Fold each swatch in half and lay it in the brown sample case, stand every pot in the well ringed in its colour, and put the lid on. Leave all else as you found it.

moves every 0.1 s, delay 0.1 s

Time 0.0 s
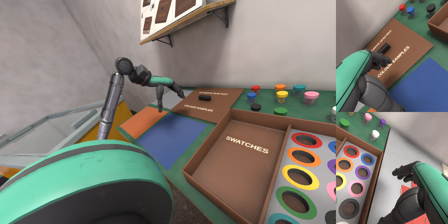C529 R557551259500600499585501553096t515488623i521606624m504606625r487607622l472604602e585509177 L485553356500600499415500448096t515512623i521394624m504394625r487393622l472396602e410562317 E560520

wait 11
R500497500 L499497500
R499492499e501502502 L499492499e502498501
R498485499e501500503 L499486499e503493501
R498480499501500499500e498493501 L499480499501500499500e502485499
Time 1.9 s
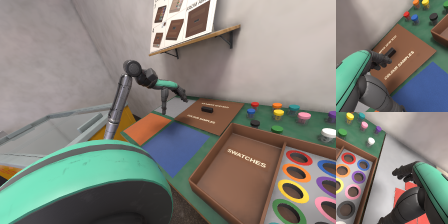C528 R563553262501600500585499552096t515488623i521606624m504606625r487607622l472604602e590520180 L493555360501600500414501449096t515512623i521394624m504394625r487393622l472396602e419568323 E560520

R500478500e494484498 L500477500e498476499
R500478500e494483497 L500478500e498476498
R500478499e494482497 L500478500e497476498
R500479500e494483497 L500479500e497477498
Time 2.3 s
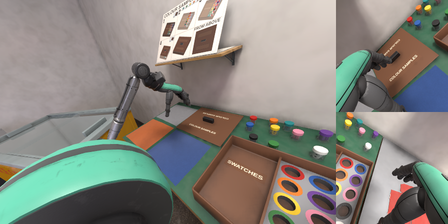C526 R569555265501600500586500551096t515488623i521606624m504606625r487607622l472604602e592525182 L499558363501600500414501450096t515512623i521394624m504394625r487393622l472396602e425570327 E560520

R500479500e494484497 L500480500e498477498
R501478500e494483498 L500479500e498476498
R500478500e494483497 L500478500e498476499
R500481500e494484498 L500480500e498478499
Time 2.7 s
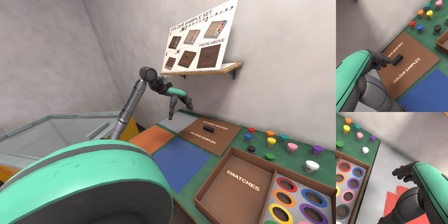C525 R574558268501600500586500551096t515488623i521606624m504606625r487607622l472604602e594530183 L505560366501600500413501450096t515512623i521394624m504394625r487393622l472396602e429572330 E560520

R500482500e495485498 L501481500e499480498
R501480500e494485498 L501480500e499478498
R501478500e494485499 L500478500e499476499
R500479500e495486500 L499479500e499477499
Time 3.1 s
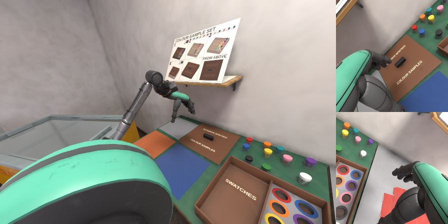C524 R579560270501600500586500550096t515488623i521606624m504606625r487607622l472604602e596534184 L510563369501600500413501451096t515512623i521394624m504394625r487393622l472396602e433573332 E560520

R500482500e495488500 L500481500e500480499
R501482500e495490501 L501482501e501480499
R501483500500500501500e495492501 L501484501500500501500e501481498
R500487500e495494501 L500488500e501485497
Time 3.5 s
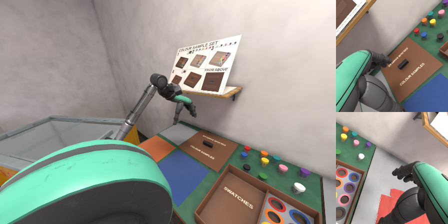C523 R583562272501600499586500550096t515488623i521606624m504606625r487607622l472604602e598538186 L515564371501600500413501451096t515512623i521394624m504394625r487393622l472396602e437574334 E560520

R501493500e497501502 L500493500e502492497
R501499500e499506503 Le503500499
Re500506502 L501500500499500500500
hold
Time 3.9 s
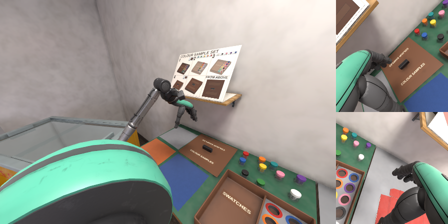C522 R585565273500600499587501550096t515488623i521606624m504606625r487607622l472604602e599543188 L517567373500600500413500451096t515512623i521394624m504394625r487393622l472396602e440575335 E560520

R500498500500500500500
hold
E493504
E471517
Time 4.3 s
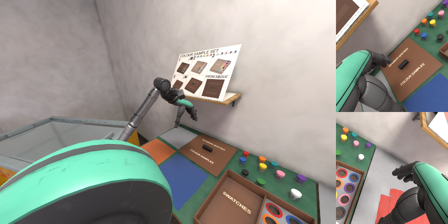C523 R585565273500600499586501550096t515488623i521606624m504606625r487607622l472604602e599544188 L516567373500600499413500451096t515512623i521394624m504394625r487393622l472396602e440575335 E560520

E437536
E404554
E384566
E383567
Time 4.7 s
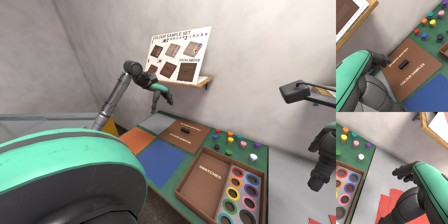C532 R571562294500600499571501570096t515488623i521606624m504606625r487607622l472604602e606540215 L480564373500600499428500431096t515512623i521394624m504394625r487393622l472396602e415572317 E546529

E403556
E437536
R500499500
hold
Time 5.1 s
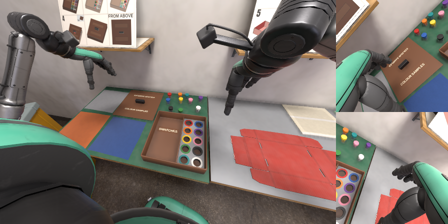C546 R542557318500600499539501592096t515488623i521606624m504606625r487607622l472604602e604536258 L427559356500600499460500408096t515512623i521394624m504394625r487393622l472396602e389567280 E523541

hold
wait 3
E502500
E517498
E545495
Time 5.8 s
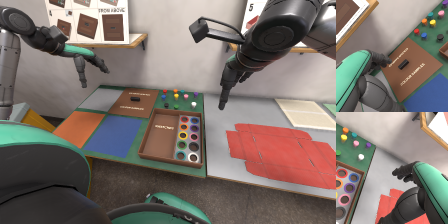C547 R540557319500600499537501593096t515488623i521606624m504606625r487607622l472604602e603535260 L425559355500600499462500408096t515512623i521394624m504394625r487393622l472396602e388567278 E522542

E580490
E613486
E636483
E645483
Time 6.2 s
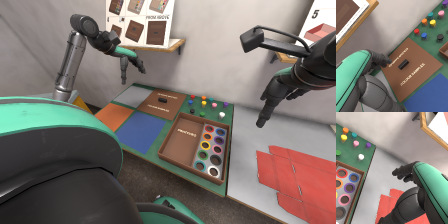C543 R566558302500600499565501576096t515488623i521606624m504606625r487607622l472604602e607536226 L468560372500600499434500425096t515512623i521394624m504394625r487393622l472396602e409568311 E541540

E640483
E620486
E587489
hold
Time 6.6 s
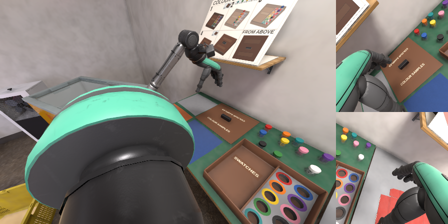C537 R593560255499600499595501530096t515488623i521606624m504606625r487607622l472604602e588539168 L548562366500600499404500471096t515512623i521394624m504394625r487393622l472396602e465570346 E573536

hold
hold
hold
hold
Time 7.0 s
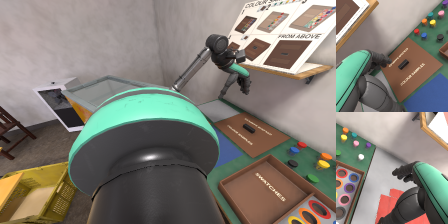C535 R596560243499600499598501518096t515488623i521606624m504606625r487607622l472604602e579539158 L565562359500600499401500483096t515512623i521394624m504394625r487393622l472396602e480571350 E580535

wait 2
E496501
E479504
E450508
E416513
E384518
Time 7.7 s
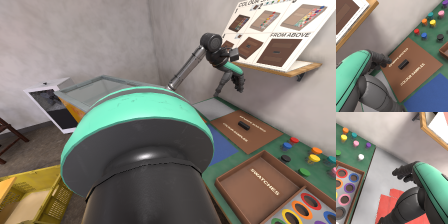C536 R595560249499600499597501525096t515488623i521606624m504606625r487607622l472604602e584539164 L556562363500600499403500477096t515512623i521394624m504394625r487393622l472396602e472570348 E576536

E360521
E346524
E344524
E353523
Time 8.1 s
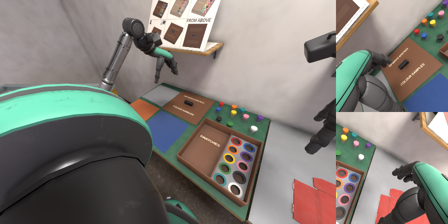C543 R572558295500600499572501570096t515488623i521606624m504606625r487607622l472604602e606536215 L482560374500600499427500431096t515512623i521394624m504394625r487393622l472396602e417568319 E546540

E374519
E404515
E440509
hold
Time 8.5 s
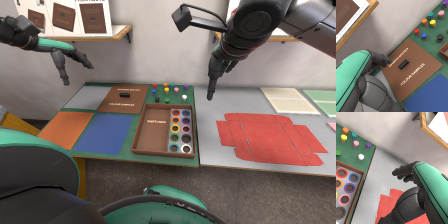C550 R527555325500600499524501597096t515488623i521606624m504606625r487607622l472604602e598534275 L408557344501600499475500403096t515512623i521394624m504394625r487393622l472396602e382566262 E514545

hold
hold
hold
hold
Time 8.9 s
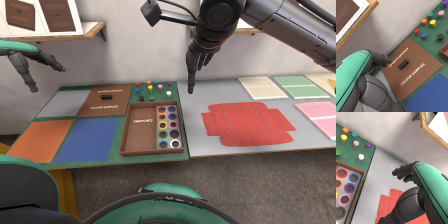C551 R517555327500600499513501599096t515488623i521606624m504606625r487607622l472604602e593534286 L397557333501600500485500401096t515512623i521394624m504394625r487393622l472396602e380565250 E508546

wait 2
B500504502
B499513505
B497523509
B496533513
B495540517
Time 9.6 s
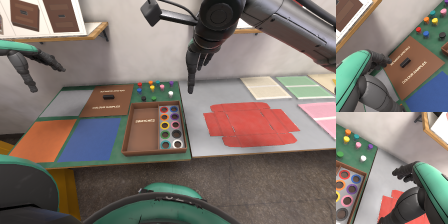C551 R517555327500600499513501599096t515488623i521606624m504606625r487607622l472604602e591534285 L396557333500600499485499401096t515512623i521394624m504394625r487393622l472396602e378565250 E508546

B494546519
B494549521
B494550521
B494549521
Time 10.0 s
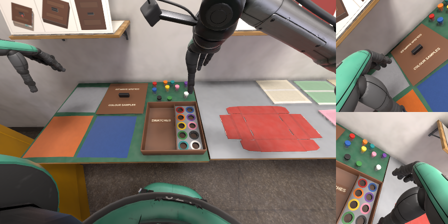C551 R517555327500600499513501599096t515488623i521606624m504606625r487607622l472604602e589534286 L396557333500600500485500401096t515512623i521394624m504394625r487393622l472396602e377565249 E508546

B494547519
B495542517
B496534514
B497525511
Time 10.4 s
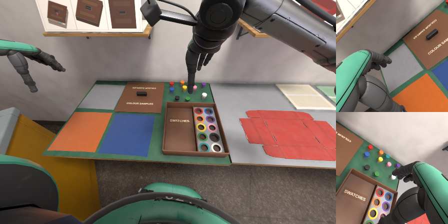C551 R517555327501600499513501599096t515488623i521606624m504606625r487607622l472604602e593534286 L397557333501600500485500401096t515512623i521394624m504394625r487393622l472396602e380565250 E508546

B498515507
hold
hold
hold
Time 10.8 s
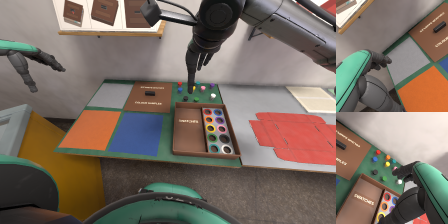C551 R517555327501600499513501599096t515488623i521606624m504606625r487607622l472604602e593534286 L397557333501600500485500401096t515512623i521394624m504394625r487393622l472396602e381565250 E508546

hold
hold
R494502498500497500500t500501500i500499500m500499500r500499500l500499500 L501505502500503500500t500499500i500501500m500501500r500501500l500501500
R492505495500494500500t500505501i500498501r500497500l500498501e502497499 L506508504500505500500t500495501i500502501r500503500l500502501
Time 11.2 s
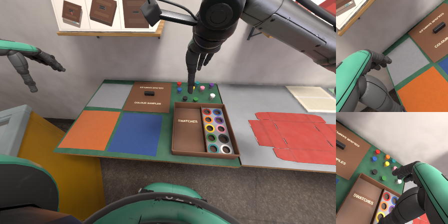C551 R517555327500600499513501599096t515488623i521606624m504606625r487607622l472604602e592534286 L397557333501600500485500401096t515512623i521394624m504394625r487393622l472396602e379565250 E508546

R491508493500492500500t500515504i500492503m500495501 L510511506500507500500t500485504i500508503m500505501
R491509493500492500500t500502501i500498501m500496500r500497500l500497502 L511512507500508500500t500498501i500503501m500504500r500503500l500503502
R488511492500491500500i500499500l500498501 L511514508500509500500i500501500l500502501
R486511492500490500500t500496498i500502499r500498500l500501500 L511516508500510500500t500504499r500502500l500499500
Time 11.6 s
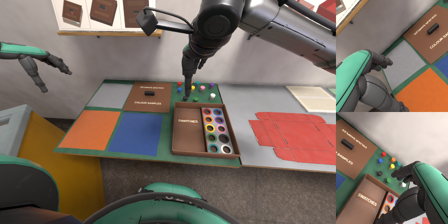C551 R513558325501600499503501600089t515497626i521600626m504602626r488603622l472602603e593534285 L400561336500600499476499403088t515503626i521401626m504398626r488396622l472398603e380566250 E508546

R485512492500489500500t500501500l500499500 L513517508500511500500t500499500r500502500l500501500
R485514492500488500500t500511502i500496501m500497500r500497500l499500500 L514517508501511500500t500489502i500501500m500502500r500503500l499500500
R484516491500488500500t500502500i500498500m500499500r500498500l500499500 L515518508501511500500t500499500i500498499l500501500
R483517491500487501500t500508501i500495501m500498500r500497500 L516520508500512500500t500493501i500499499m500503500r500503500
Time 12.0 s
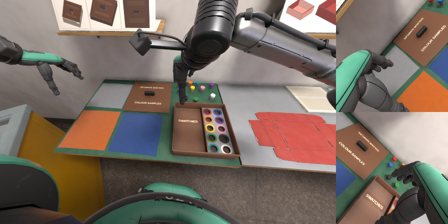C551 R508563322501600499488501599089t515496625i521601626m504601625r488601622l472598606e592537286 L405568339500600499462500407087t515504625i521403627m504399625r488399622l472402606e381567251 E508546

R482518491500487501500t500496499i500500499m500498500 L516521509500513500500t500504499i500492498
R481519491500486500500t500502500i500498500r500497500l499501500 L517522509500513500500t500501499i500495498m500503500r500503500l499499500
R480521491500486500500t500513501i500493501m500495500 L518522508500513499500
R480521491500485500500t500500499i500498500m500496500r500497500l499501500 L519523508500514499500t500499499i500502499m500503500r500502500l499500500
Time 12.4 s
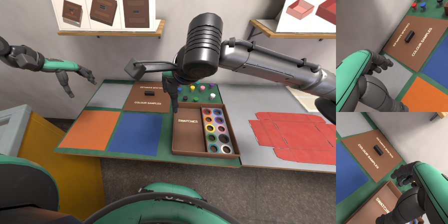C551 R499571317501600499467501594082t515500625i521597626m504598625r488597622l472596607e590542287 L413577343500600499444499417086t515502625i521401626m504402625r488403621l473404607e381568253 E508546

R480523491500485500500t500504500i500496500e496509501 L519524508501515500500i500503500
R479523492501484501500t500492498i500503499m500498500r500498500l500499501 L520525507501515500500t500498500i500504500m500503500r500503500l500501501
R479525493500484501500t500499500i500501500 L520525506500515500500t500496500i500502500m500502500r500502500
R478526492500484500500t500509500i500496500m500496500r500497500l500498501 L521526506500515500500t500486501i500506501m500504500r500503500l500502501
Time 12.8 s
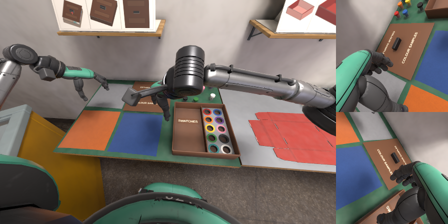C551 R492580314501600500450500586075t515504625i521593626m504594625r488595622l472596607e588545287 L420586346500600500430500429082t515501624i521404626m504405625r488405621l472404607e383569256 E508546

R478526493500485500500t500501500i500501500m500499500 L521526505500515500500t500498500i500503500m500502500
R478526493500485501500t500509500i500496500m500497500r500497500l501497501 L521526504500515499500t500493500i500504500m500503500r500503500l500501501
R478527494500484501500t500496499i500500499l501499500 L521525503500514499500t500504499i500498499
R479527495501484500500t500502500i500499500r500497500l500498501 L521525502500514500500t500502500i500499500m500501500r500503500l500502501
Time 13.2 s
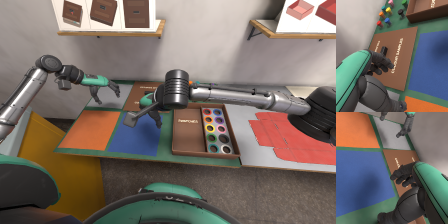C551 R481592311500600499430501571068t515508625i521591626m504591625r488592622l472593608e583553288 L430598349500600499415500448069t515493625i521409626m504409625r488408621l472407608e387573262 E508546

R479526495501485500500t501513499i500493500m500494500 L520525501501515500500t500495500i500503500m500503500
R479526495500485501500t500499500i500496500m500497500r500497500l500497501e487509502 L520525501501515500500t500499500i500502500m500502500r500502500l500502501
R479526496500485501500t500503500i500496500m500498500e486507503 L520525500500514500500i500503500m500503500r500502500
R480526496500486500500t499493500m500499500r500498500l500498501 L520524499500513500500t500497500r500503500l500503501
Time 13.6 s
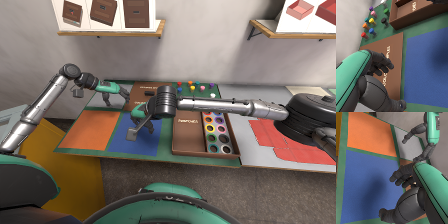C551 R474602309501600500417500556057t516515625i521586626m504587625r488589622l472591609e579556289 L437607349500600500407500464066t515491625i521410626m504411625r488411621l472409609e391576265 E508546

R481526496500487500500 L519523498500513500500t501487499i500506500m500504500
R481525497500487501500t500498500i500499500m500498500r500497500l500497500 L518521498500512500500t500499500i500503500r500503500l500503500
R482524498500487501500t500504500m500499500 L518521498500512500500t500501500i501500500m500501500
R483525498500488500500t500500499m500498500l500499500 L517520498500511500500i500502500m500502500r500503500l500502500
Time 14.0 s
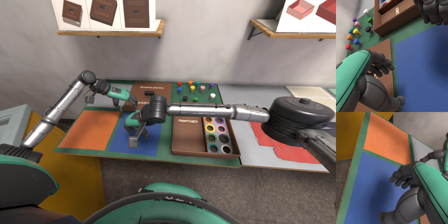C551 R466612308500600500408500539062t515508625i521586626m504586625r488587622l472588609e572559290 L445617349500600500402500482055t516485624i521415626m504415625r488414621l472412610e396579269 E508546

R484524499500489500500t500503500i500498500r500498500l500499500 L516519498500511500500l500501500
R484523499500490500500t501514498i500491499m500494499r500497500l500497500 L516518499500510500500t500499500i500501500m500503500r500503500l500502500
R486521499500490501500t500502500i500497500m500498500 L515517499500509500500t500499500m500501500
R487520499501491501500t500507500i500497500m500496500r500497500l500498500 L514515499500508500500t500492500i500503500m500502500r500502500l500502500
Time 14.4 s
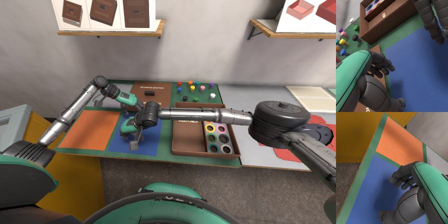C551 R459623307501600500403501523054t515514624i521582626m504583625r488584622l473585609e565563290 L452625348500600500400500498058t515489625i521416626m504417625r488417621l472415609e402582272 E508546

R489519499501492500500t499495500i500501500m500499500l500499500 L512514498500508500500t500499500i500501500m500502500l500502500
R490515499500493500500t500497500m500499500 L510512498500507500500m500501500
R493508500e491500500 L506507499t500502500i500502500m500501500
R497503500 Lm500501500
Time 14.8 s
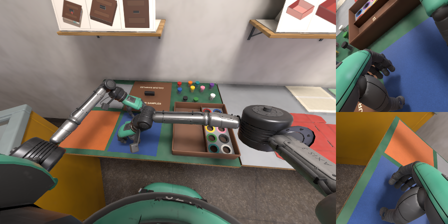C551 R454630307500600500401500511050t515515624i521580625m504580625r488581622l473583609e558566289 L457630348500600500400500509053t515486625i521417626m504419625r488418621l472417609e406584275 E508546

hold
hold
hold
hold
R501500500
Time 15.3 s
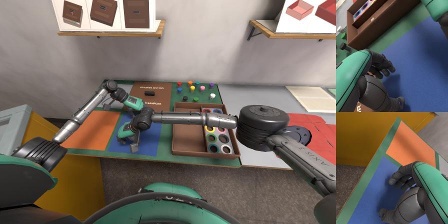C551 R453631307500600500401500510051t515514624i521580625m504580625r488581622l473583609e557565289 L457631348500600500400500510052t515487625i521419626m504419625r488418621l472417609e406584275 E508546

hold
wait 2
R501501499 L501501499
R501503499 L502502499
R502506498 L504504499
